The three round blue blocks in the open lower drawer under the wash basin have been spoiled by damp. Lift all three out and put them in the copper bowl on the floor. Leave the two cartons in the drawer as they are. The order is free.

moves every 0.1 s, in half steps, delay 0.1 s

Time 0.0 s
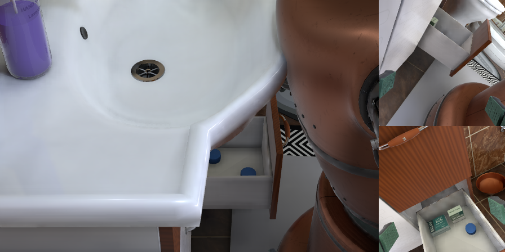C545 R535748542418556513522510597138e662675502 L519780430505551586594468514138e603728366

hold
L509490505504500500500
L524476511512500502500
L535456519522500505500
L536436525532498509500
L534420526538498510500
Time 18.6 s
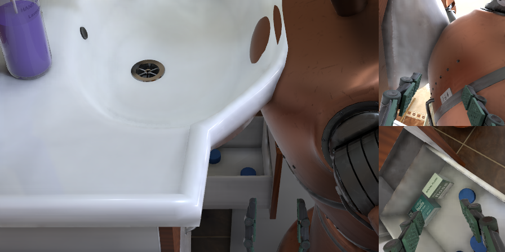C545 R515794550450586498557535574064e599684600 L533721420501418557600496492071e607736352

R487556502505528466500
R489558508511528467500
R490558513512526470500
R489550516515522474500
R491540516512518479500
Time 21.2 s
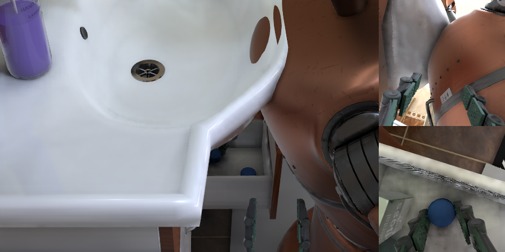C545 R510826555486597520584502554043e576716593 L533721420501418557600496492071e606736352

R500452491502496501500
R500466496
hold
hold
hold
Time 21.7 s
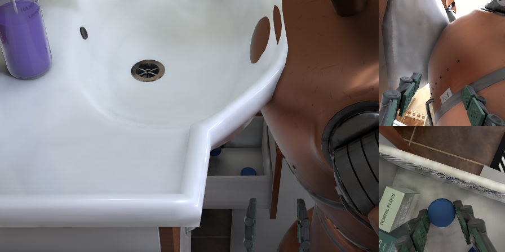C545 R510818554485597520583502555043e576712595 L533721420501418557600496492071e606736352

R498478499502496501500
R498452499503490502500
R496418503504484505500
R494400506506478506500
R493396517509476505500
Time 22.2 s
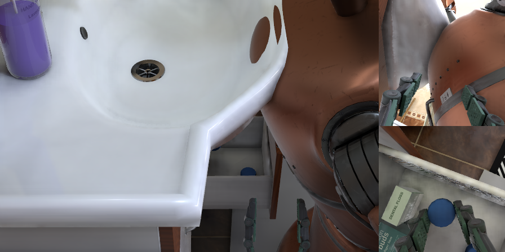C545 R510810554482596521580502560043e575707598 L533721420501418557600496492071e606736352

R493404528511474504500
R494426547512476502500
R493450562513474501500
R491478582513474501500
R489500597513472501500
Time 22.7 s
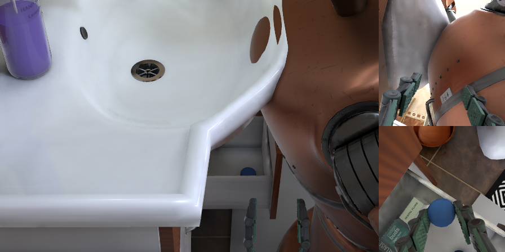C545 R509791560475594524568499573043e571684607 L533721420501418557600496492071e606736352

R486524600512472500500
R482548593510470499500
R477572581506470497500
R469586572501470494500
R458590563498472492500
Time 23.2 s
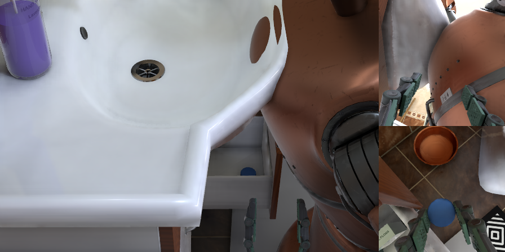C545 R505798584470592526547490588043e567672609 L533721420501418557600496492071e607736352

R443584557495476488500
R431570553493480487500
R421552552493484484500
R419536555494488483500
R418528557495490484500
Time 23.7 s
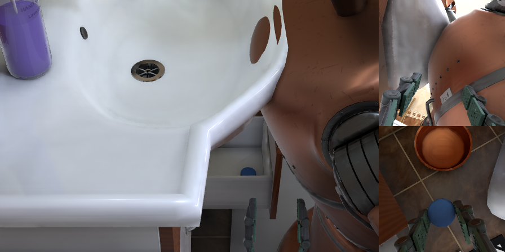C545 R491817598474595517528491595043e558683608 L533721420501418557600496492071e607736352

R424530563497492485500
R428538563499494486500e426542477
R432552568502494488500
R437564563504496489500
R444580560508496493500
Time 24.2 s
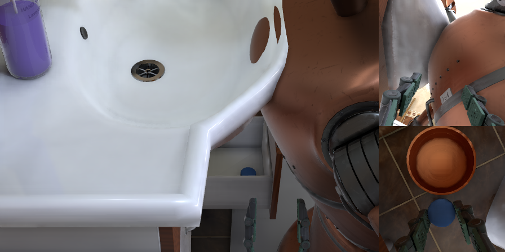C545 R474824611484598512521491597043e539691603 L533721420501418557600496492071e607737352

R449590554513496498500
R463600546516496504500
R471600539518496512500
R487590527515496518500
R497574517514496519500
